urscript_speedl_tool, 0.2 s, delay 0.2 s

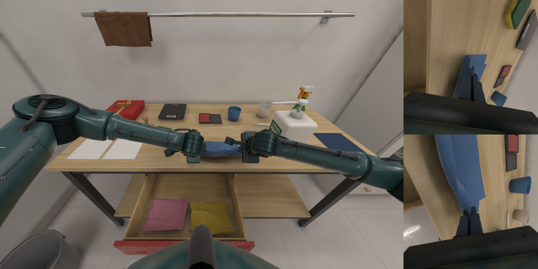R 173 411 422, -1 75 67, -1 -67 75, 3. L -30 412 422, -1 74 67, 0 -67 74, 3. Base. Head 0 38. Camera 1216, 0 62 79, 100 0 0

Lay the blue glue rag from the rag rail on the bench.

speedl(in_tool([0.002, -0.053, -0.009, 0.00, 0.00, 0.00]), a=5) # right
rq_move(246) # right
speedl(in_tool([-0.001, -0.058, -0.006, 0.00, 0.00, 0.00]), a=5) # left
rq_move(246) # left
set_base([0.000, 0.000, 0.00])
set_head([0.00, 0.00])
